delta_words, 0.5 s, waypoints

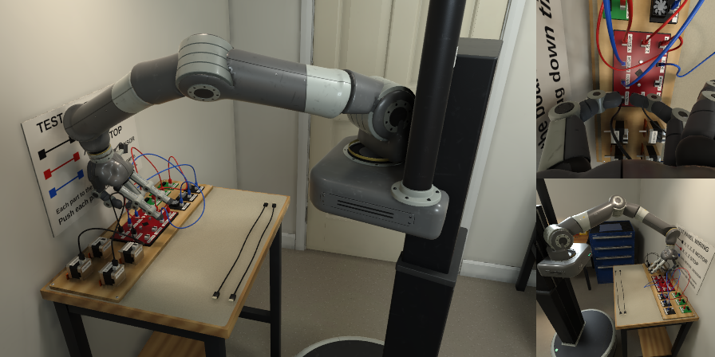R -407 604 1020, 10 97 21, 96 -4 -27, 11, tips 0 -19 158, 30 126 156, 0 16 160, -30 124 157. Base. Camera 694, 0 45 89, 100 1 0

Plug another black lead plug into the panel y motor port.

R right 57 up 89 near 17 tipnear 5 tipleft 1 close 1t500500500i500500500m500501500r500500500 B500500500
